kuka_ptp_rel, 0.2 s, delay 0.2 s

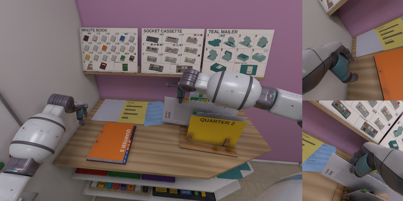R joints 65 73 -59 110 37 -79 77, 678 -511 265, 11 -8 -99, 78 -61 14, 0, tips 21 50 152, 33 67 154, 8 67 154. L joints 60 14 -37 72 25 -69 19, 896 64 156, 5 -2 -100, -98 20 -6, 52, tips 21 -22 153, 30 -94 154, 6 -94 154. Torso joints 555. Base. Head -26 34. Camera 126 -39 734, 75 -36 -56, -44 -90 0

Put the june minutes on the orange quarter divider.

R: PTP_REL {A1 2.95, A2 -6.38, A3 -0.50, A4 -3.09, A5 -1.44, A6 -3.97, A7 -0.38}
R: GRIP(0.4)
L: PTP_REL {A1 0.04, A2 0.03, A3 0.03, A4 0.11, A5 0.00, A6 -0.06, A7 0.01}
L: GRIP(52.0)
